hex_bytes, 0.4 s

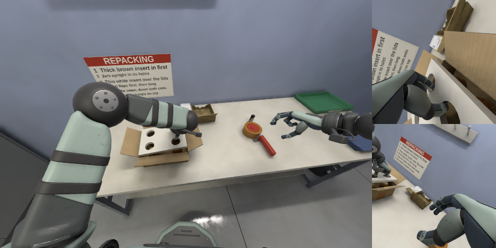R 347 347 306, -39 91 13, -29 -25 92, 46, tips 13 10 104, 20 69 105, 5 69 105, -8 34 55. L -57 505 408, -24 97 -3, 12 0 -99, 19, tips 13 -18 104, 13 -61 105, 5 -38 52, -8 -36 47. Base. Head 2 46. Camera 647, 0 72 69, 100 0 0

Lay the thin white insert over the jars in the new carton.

8008008008008008006CC8008008008008008008008008008008008008237FF84C8037F7807F27800800800800800800800800800800800800800800800800800
